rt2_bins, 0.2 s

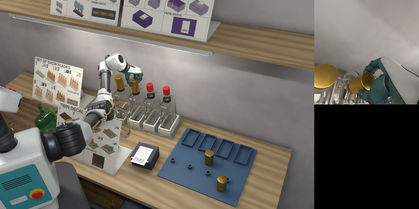R 579 -587 299, 0 0 -100, 35 -94 0, 38, tips 15 19 124, 24 72 125, 6 72 125, -10 42 56, -22 42 51. Base. Camera -814 -246 1328, 72 -24 -65, -38 -92 -8

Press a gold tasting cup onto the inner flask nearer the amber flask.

0 128 129 127 128 128 128 194 127 121 132 128 132 130 128 132 130 128 128 128 128 128 128 128 128 128
